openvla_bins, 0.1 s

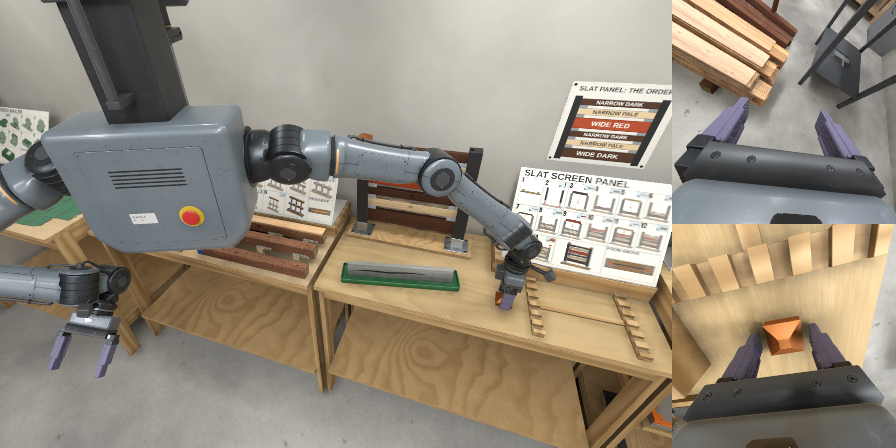R 522 226 1056, 3 81 58, -34 56 -76, 66. L -598 333 789, -17 94 -29, -98 -19 -4, 94. Base. Camera 840, -4 -81 -58

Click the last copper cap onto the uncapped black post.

128 128 128 128 128 128 180 128 128 128 128 128 128 255 128 128 128
